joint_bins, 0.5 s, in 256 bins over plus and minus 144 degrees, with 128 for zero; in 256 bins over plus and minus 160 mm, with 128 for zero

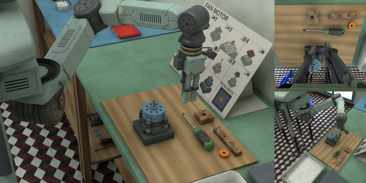R joints -53 109 75 108 67 98 -58, 666 -34 160, -1 0 -100, -1 -100 0, 22. Torso joints 601. Base. Camera 122 -944 864, 32 77 -55, 92 -38 0

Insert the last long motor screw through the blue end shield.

141 125 137 113 134 125 132 47 128 128 128 128
